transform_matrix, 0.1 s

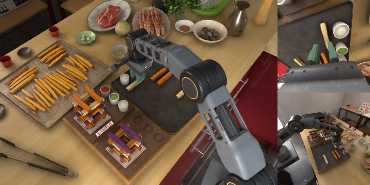R 576 -266 112, 0 1 -100, 94 -34 0, 26. Camera 196 384 930, 31 -54 -78, -87 -49 -1
matrix: 0.344 0.939 0.002 0.576 0.939 -0.344 0.014 -0.266 0.013 -0.003 -1.000 0.112; gripper: 0.026

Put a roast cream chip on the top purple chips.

matrix: 0.268 0.963 0.008 0.581 0.963 -0.268 0.009 -0.279 0.011 0.006 -1.000 0.102
